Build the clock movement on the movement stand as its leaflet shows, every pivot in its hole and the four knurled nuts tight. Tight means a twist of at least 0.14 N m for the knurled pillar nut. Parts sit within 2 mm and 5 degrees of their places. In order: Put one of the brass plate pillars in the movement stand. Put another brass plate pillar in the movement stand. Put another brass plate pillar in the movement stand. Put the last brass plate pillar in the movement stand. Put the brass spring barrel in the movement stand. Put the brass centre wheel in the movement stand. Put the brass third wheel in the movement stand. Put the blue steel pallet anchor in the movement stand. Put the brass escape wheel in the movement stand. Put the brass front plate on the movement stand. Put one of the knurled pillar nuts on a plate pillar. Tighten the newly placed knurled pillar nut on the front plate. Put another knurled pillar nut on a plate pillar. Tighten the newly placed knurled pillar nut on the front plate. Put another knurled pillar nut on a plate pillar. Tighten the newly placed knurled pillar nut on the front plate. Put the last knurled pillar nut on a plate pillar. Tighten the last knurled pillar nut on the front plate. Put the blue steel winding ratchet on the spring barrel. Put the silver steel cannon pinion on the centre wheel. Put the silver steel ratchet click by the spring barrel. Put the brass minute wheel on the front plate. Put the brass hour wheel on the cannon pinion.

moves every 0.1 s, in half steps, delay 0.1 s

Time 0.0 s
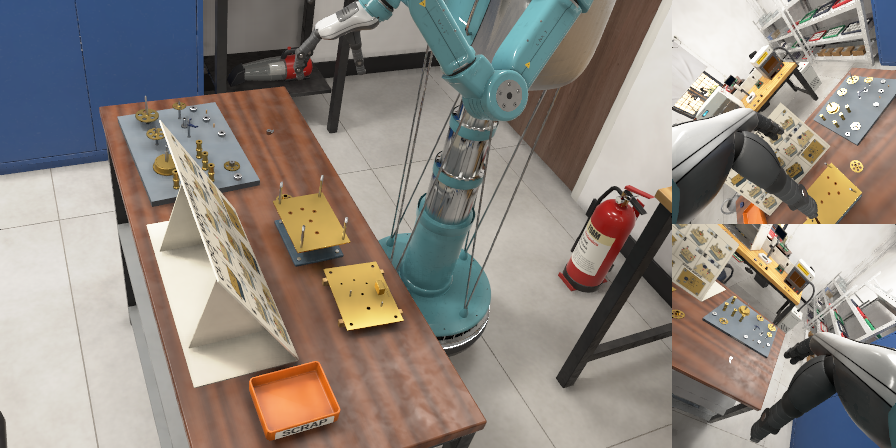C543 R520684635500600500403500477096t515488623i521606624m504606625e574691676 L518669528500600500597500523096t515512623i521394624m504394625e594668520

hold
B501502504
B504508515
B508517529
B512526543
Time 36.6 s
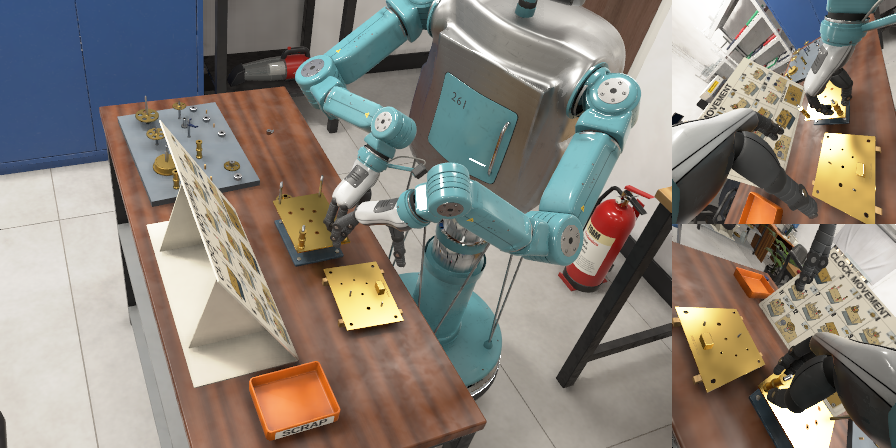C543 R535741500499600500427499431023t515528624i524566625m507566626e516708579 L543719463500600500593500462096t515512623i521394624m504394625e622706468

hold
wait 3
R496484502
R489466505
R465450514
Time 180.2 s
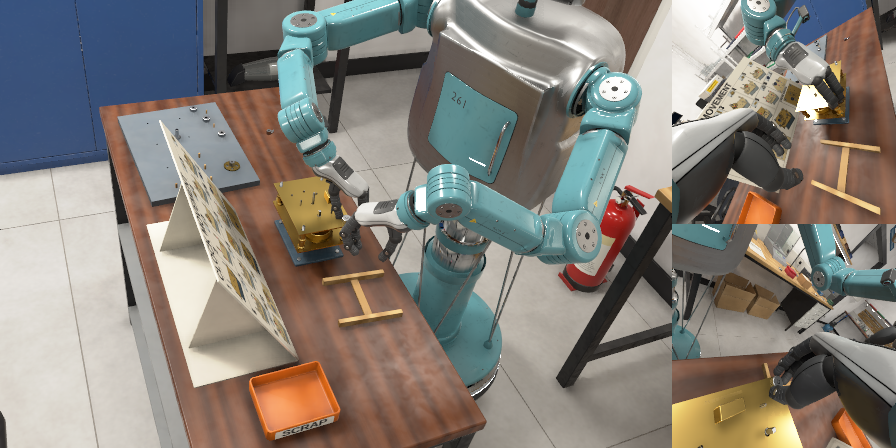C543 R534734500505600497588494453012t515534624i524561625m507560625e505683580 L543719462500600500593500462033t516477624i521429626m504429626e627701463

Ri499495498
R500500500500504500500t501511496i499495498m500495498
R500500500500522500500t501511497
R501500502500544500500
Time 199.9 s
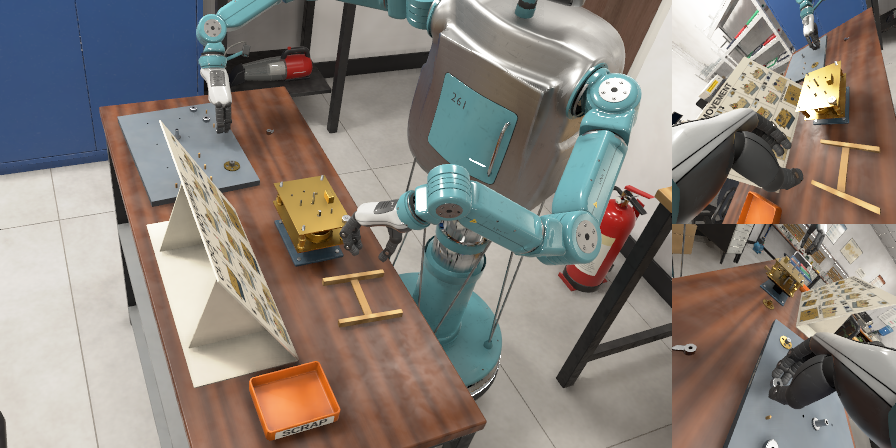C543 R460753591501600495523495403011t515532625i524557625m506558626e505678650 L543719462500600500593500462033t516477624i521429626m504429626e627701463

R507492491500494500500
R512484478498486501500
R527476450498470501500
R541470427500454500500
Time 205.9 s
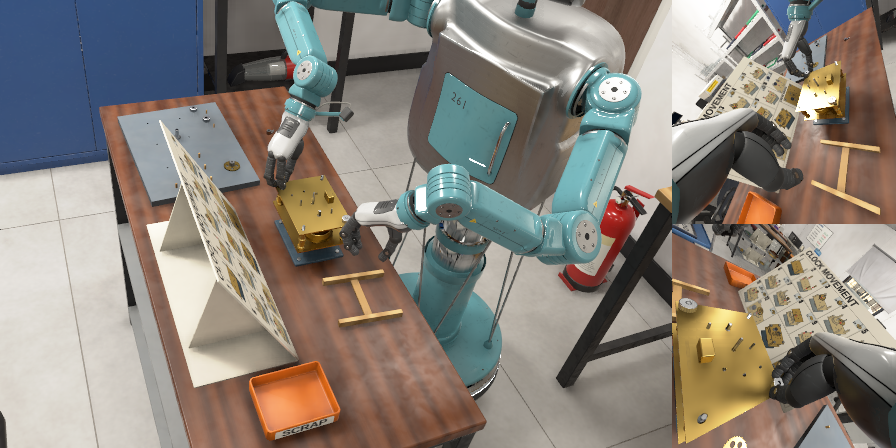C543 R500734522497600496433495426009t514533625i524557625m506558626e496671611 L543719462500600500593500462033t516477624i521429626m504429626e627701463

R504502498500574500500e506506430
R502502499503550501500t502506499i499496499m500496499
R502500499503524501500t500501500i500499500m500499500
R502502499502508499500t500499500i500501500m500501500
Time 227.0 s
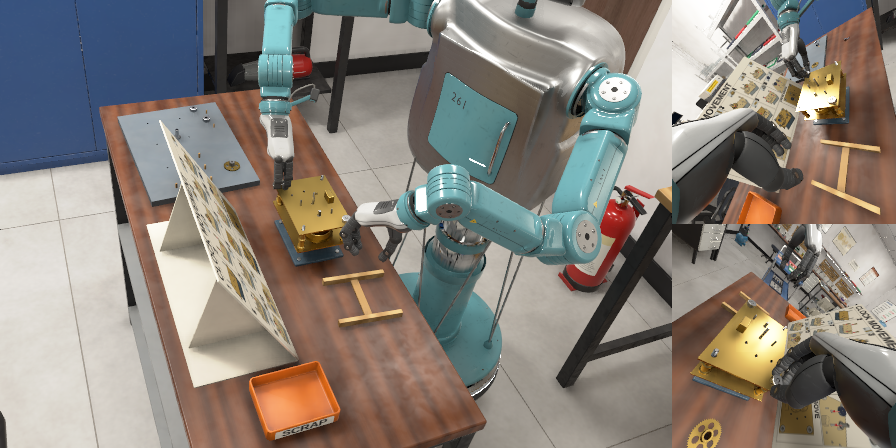C543 R499734523500600496500496400007t514535624i525560626m506555624e496678621 L543719462500600501593500462033t516477624i521429626m504429626e627701463

R506500500499586498500
R506500498498596501500
R506500498498598501500
R505500496498592501500t508514495m500497498
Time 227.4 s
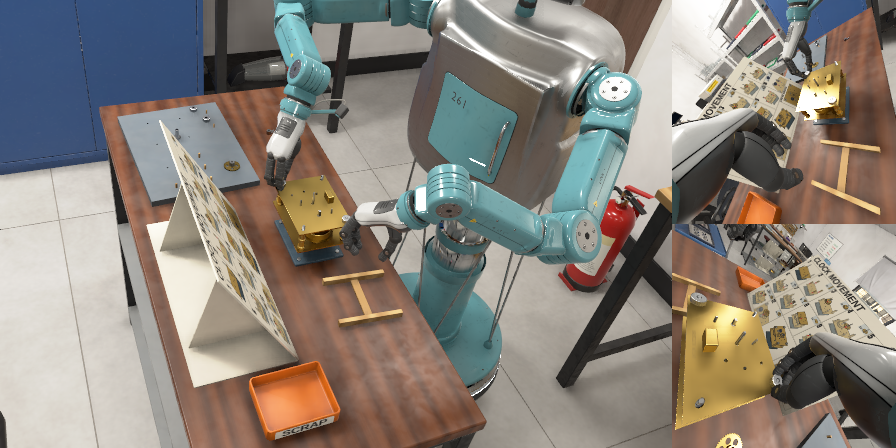C543 R500734523497600497434495425006t512536624i524560626m506554624e497686614 L543719462500600500593500462033t516477624i521429626m504429626e627701463

R505500496498574501500
R505500496500552500500t505509497i499493497m500498499
R503500497500528500500t501502500i500499500m500499500
Rt500499500i500501500m500501500
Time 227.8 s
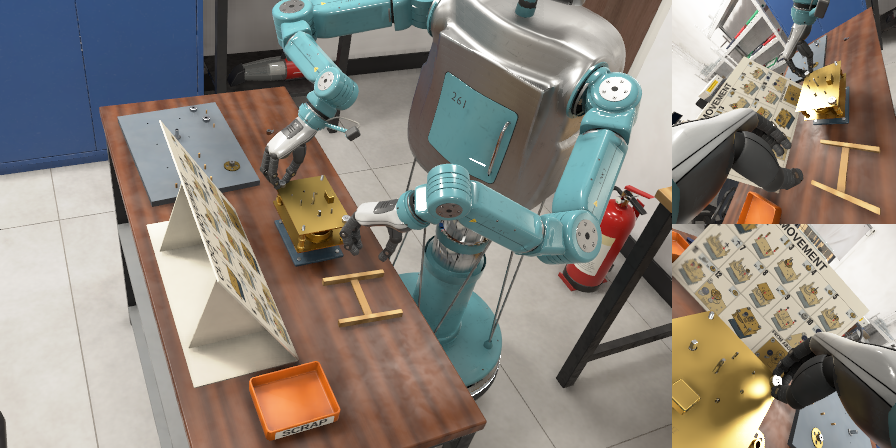C543 R500734523496600498410495457007t512535624i524561626m506555625e499689604 L543719462500600500593500462033t516477624i521429626m504429626e627701463

Ri500502500m500501500
Rt501498500i499502500m500502500
Rt501498500i500503500m500503500
Rt502494500i500504500m500508500
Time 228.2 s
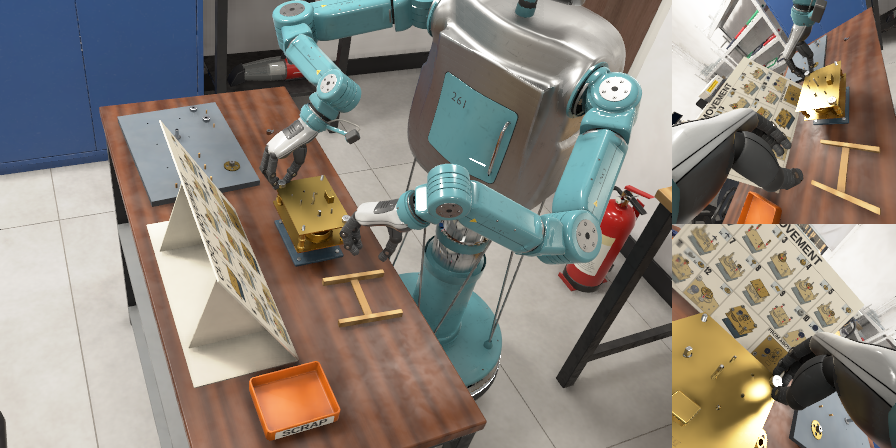C543 R500734523496600498410495458011t511534624i523563626m506557625e499689604 L543719462500600500593500462033t516477624i521429626m504429626e627701463

R503500497t503494500i500502499m500509500
Rt504494501m500509501
Rt503495501m500503501
R500500500500494500500t503497501m500499500
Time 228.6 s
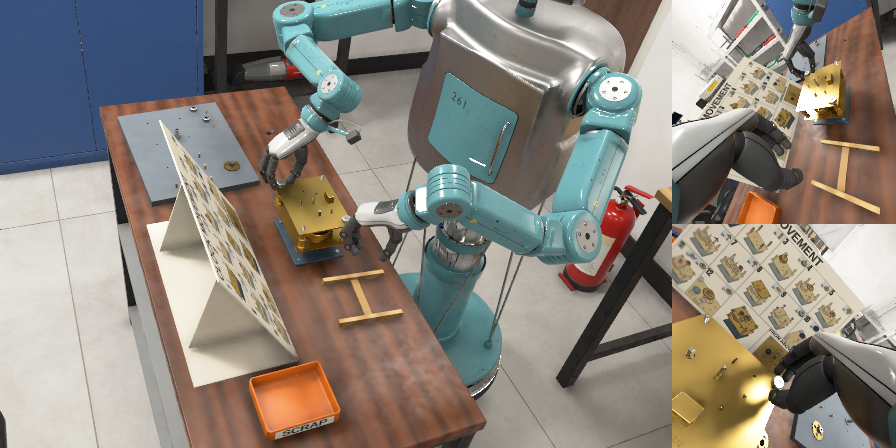C543 R500734523496600498410495457024t515527624i523565625m506567625e499689603 L543719462500600500593500463033t516477624i521429626m504429626e627701463

R500502500500476500500
R498502501500454500500
R499502503500428500500t500499500e492480564
R499502503500410500500t499500500
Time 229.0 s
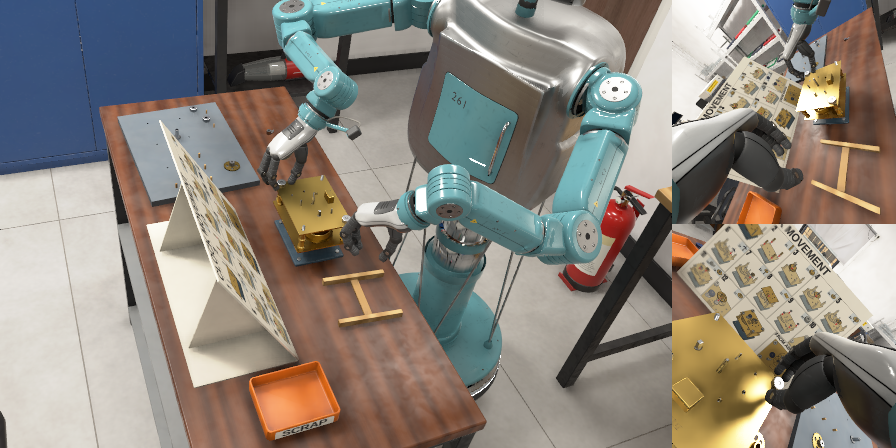C543 R500734522496600497428495431024t518526624i523565625m506565625e498687612 L543719462500600500593500462033t516477624i521429626m504429626e627701463

R497504503500404500500t498500500
R497504503500404500500t497500500
R496502502500410500500e496470523
R496500500497418499500t498501500
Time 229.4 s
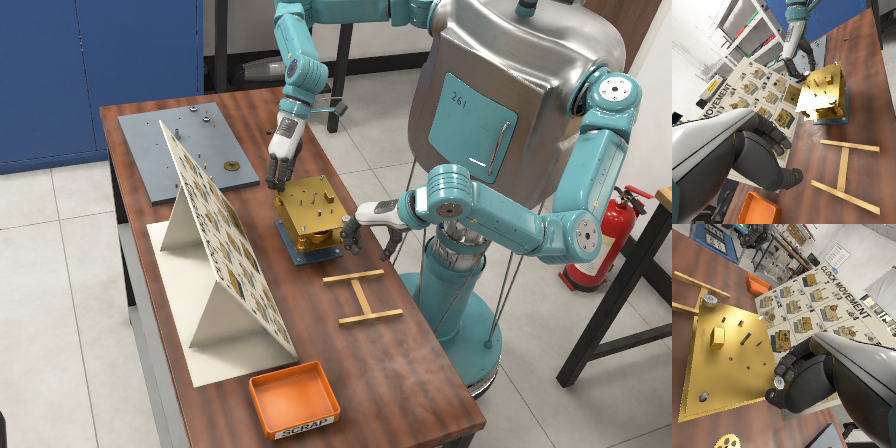C543 R500735523499600496480496402023t516527624i523565625m506565625e497682621 L543719462500600500593500462033t516477624i521429626m504429626e627701463

R496498500497422499500
R497498499499420498500
R497500499500416500500t500501500
R499500498500410500500
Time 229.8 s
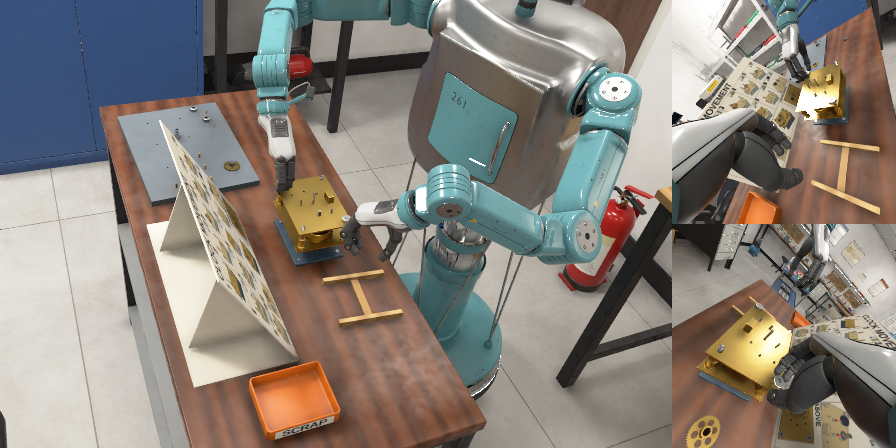C543 R500734523502600496537496407022t515528624i523565625m506565625e497683615 L543719462500600500593500463033t516477624i521429626m504429626e627701463

R499500498500404500500
R499500498500400500500
R498500496500400500500e523492382
R500500496500402500500e532476377
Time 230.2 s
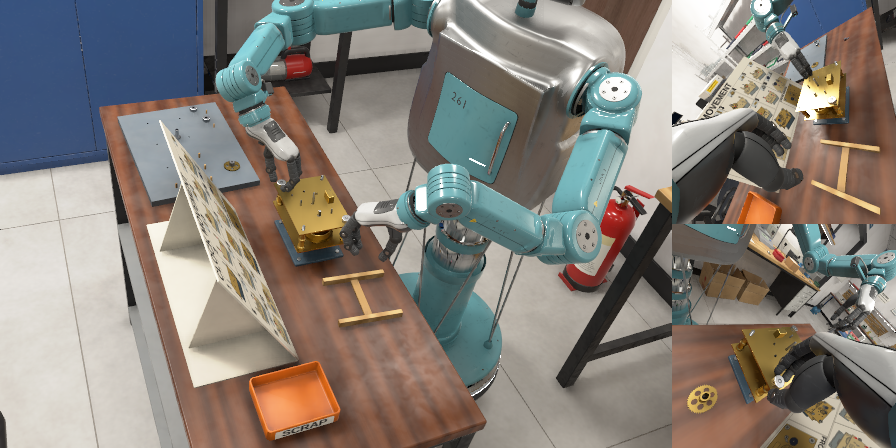C543 R499734523505600497592494461021t515529624i523565625m506565625e500684594 L543719462500600500593500463033t516477624i521429626m504429626e627701463

R501500497501410502500t500504500i500497500m500496500
R500498500501428502500
R500498500503450503500t500504500i500496500m500496500
R498500501503476503500t500504500i500496500m500496500
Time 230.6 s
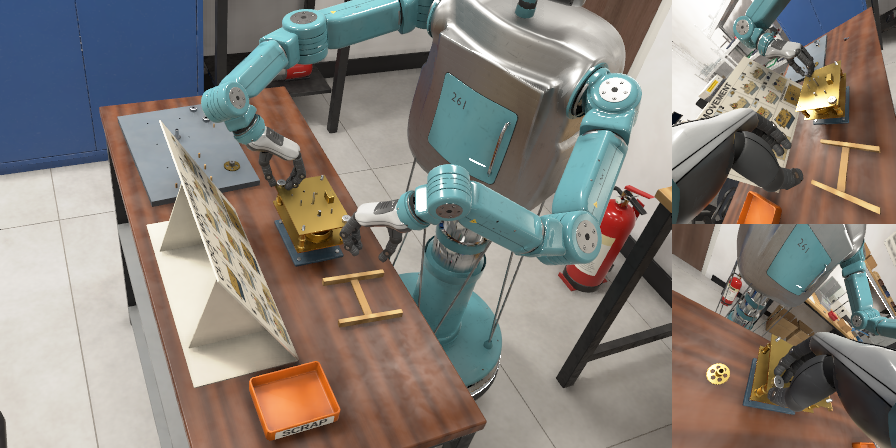C543 R500734522506600500599494513015t515532624i523562625m506561625e508681575 L543719462500600500593500463033t516477624i521429626m504429626e627701463

Rt500504500m500496500
Rt499500500i501500500m501500500
R500500500501500502500t500506498i500498499m500498498
Rt501512496i499495498m500494497
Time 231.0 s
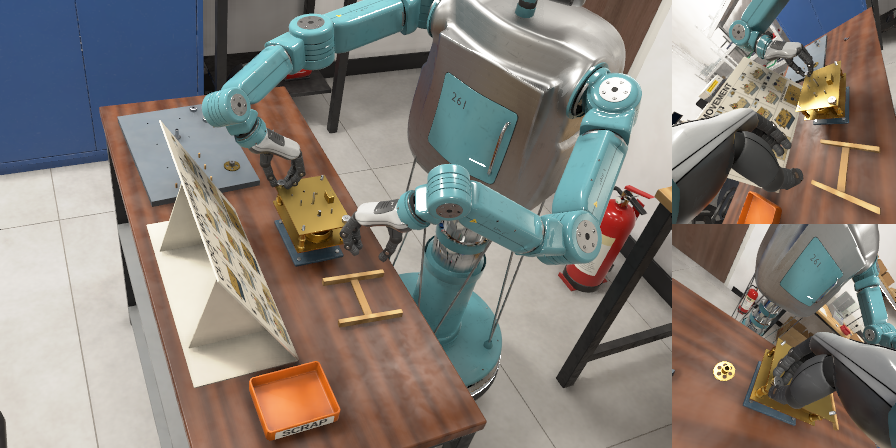C543 R500734522505600501599495516012t515533624i524561625m507560625e509680573 L543719462500600500593500462033t516477624i521429626m504429626e627701463

Rt502514495i499494498
R498500501500508500500t501512496
R498500501500526500500t501512496m499494497
R499500503500548500500m499493497
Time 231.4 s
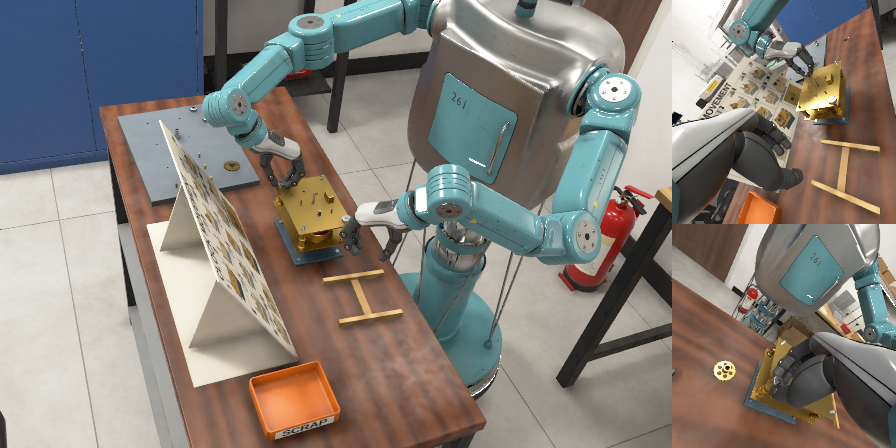C543 R499734522505600501599495512010t515535624i524560625m507560625e507681576 L543719462500600500593500462033t516477624i521429626m504429626e627701463

R499500503500572500500t501510497e458510599
R499500503500590500500t502512496i498494498
R502500504498598501500t502514495i498493498m500493497e465504625
R501500502497600499500t502516495i498492498m500492497
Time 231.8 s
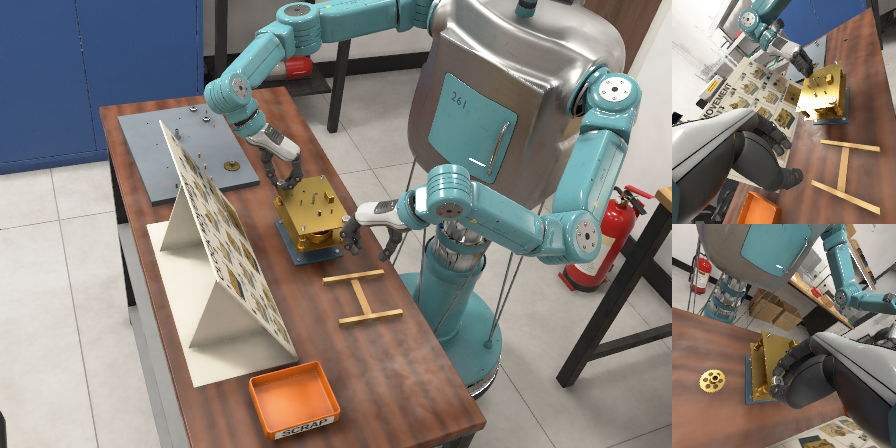C543 R499734522504600499591496458009t515535624i524560625m506559625e499683598 L543719462500600500593500462033t516477624i521429626m504429626e627701463

R501500502497600499500t502515495
R501500502499596498500
R503500501497586499500i498491497e497476566
R503500501497578499500
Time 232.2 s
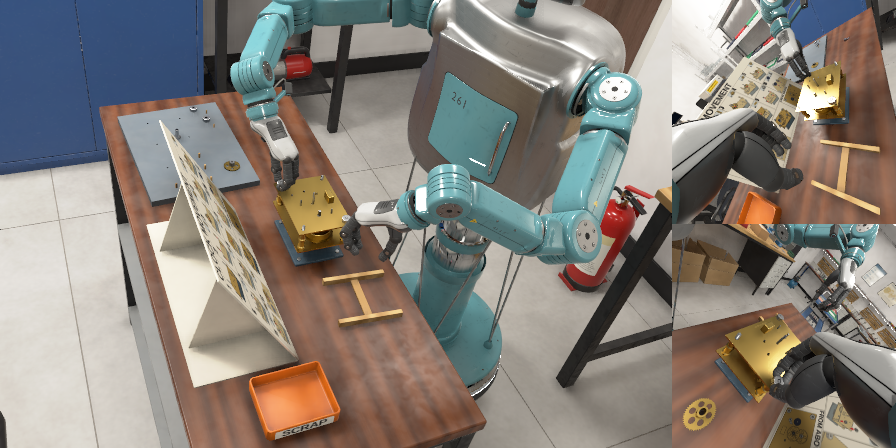C543 R500734523501600496535496407009t516536624i524560625m506559625e496680617 L543719462500600501593500462033t516477624i521429626m504429626e627701463

R503500501499576498500e501496530
R503502501499576498500e506528519
R502502499500580500500e508548503
R502500499500588500500
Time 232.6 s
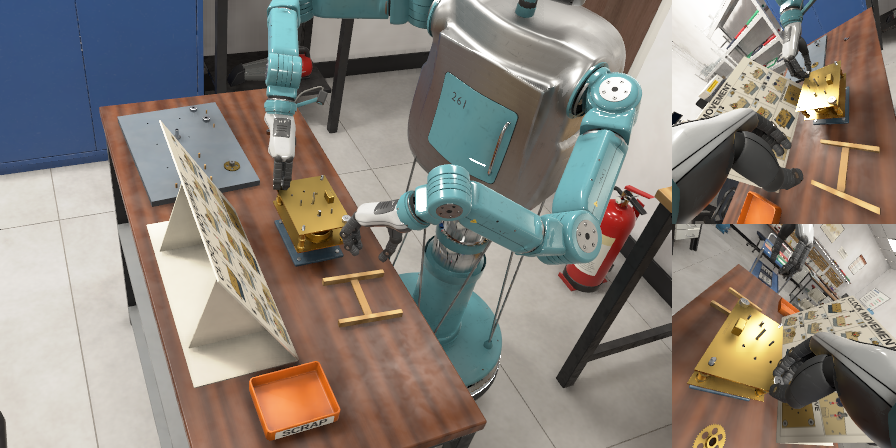C543 R500734523499600495488495401009t515536624i524560625m506559625e497683621 L543719462500600501593500462033t516477624i521429626m504429626e627701463

R502500499500596500500
R501500497500600500500
R501500497500594500500
R499500498500576500500
